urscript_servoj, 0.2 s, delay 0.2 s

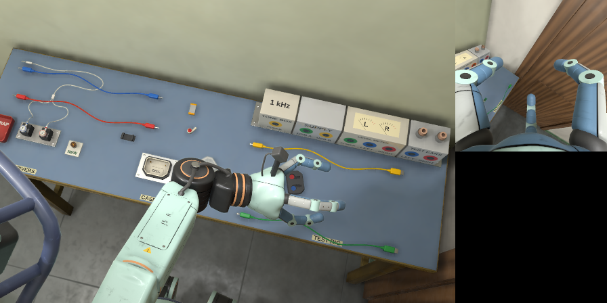R joints 0 -20 137 -90 67 -148, 312 -233 419, 30 -92 -23, -95 -32 3, 90, tips 0 -59 146, 44 25 147, -44 25 147. Torso joints 234. Base. Camera 35 -135 1323, 31 11 -94, 34 -94 1
servoj([0.0062, -0.3495, 2.3894, -1.5648, 1.1713, -2.5806])
rq_move(93)
set_thumb([0.000, -0.059, 0.146])
set_index([0.044, 0.025, 0.147])
set_middle([-0.044, 0.025, 0.147])
set_torso([0.234])
set_base([0.000, 0.000, 0.0000])

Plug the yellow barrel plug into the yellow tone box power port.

servoj([0.0760, -0.3644, 2.4616, -1.6538, 0.8147, -2.5662])
rq_move(149)
set_thumb([0.000, -0.043, 0.146])
set_index([0.028, 0.016, 0.147])
set_middle([-0.028, 0.016, 0.147])
